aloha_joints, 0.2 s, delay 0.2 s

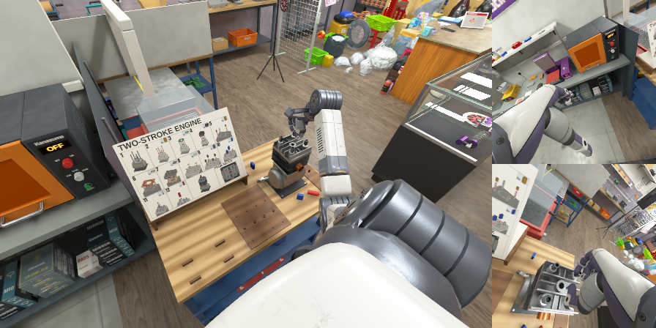R joints 12 31 43 90 24 -85 -14, 451 -645 280, -1 0 -100, 89 -45 -1, 12, tips 17 28 106, 17 66 108, 6 44 74, -10 40 66, -22 39 59. L joints -13 67 52 118 84 -95 16, 395 466 515, 0 -17 -98, -100 -1 0, 96, tips 15 12 123, 21 -106 124, 4 -106 125, -13 -107 122, -28 -104 102. Torso joints 906. Base. Head -44 47. Camera 107 -56 817, 49 -48 -73, -70 -72 0
[-0.229, 1.168, 0.908, 2.053, 1.475, -1.651, 0.276, 1.00, 0.015, 0.012, 0.123, 0.021, -0.106, 0.124, 0.004, -0.106, 0.125, -0.013, -0.107, 0.122, -0.028, -0.104, 0.102, 0.216, 0.547, 0.752, 1.566, 0.422, -1.476, -0.236, 0.12, 0.017, 0.028, 0.106, 0.017, 0.066, 0.108, 0.006, 0.044, 0.074, -0.010, 0.040, 0.066, -0.022, 0.039, 0.059, 0.906, 0.000, 0.000, 0.000, -0.770, 0.819]

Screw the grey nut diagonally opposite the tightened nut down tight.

[-0.229, 1.169, 0.907, 2.052, 1.474, -1.650, 0.276, 1.00, 0.015, 0.012, 0.123, 0.021, -0.106, 0.124, 0.004, -0.106, 0.125, -0.013, -0.107, 0.122, -0.028, -0.104, 0.102, 0.276, 0.712, 0.712, 1.274, 0.785, -1.487, -0.736, 0.13, 0.017, 0.028, 0.106, 0.017, 0.066, 0.108, 0.006, 0.043, 0.074, -0.010, 0.040, 0.065, -0.022, 0.039, 0.059, 0.906, 0.000, 0.000, 0.000, -0.769, 0.819]
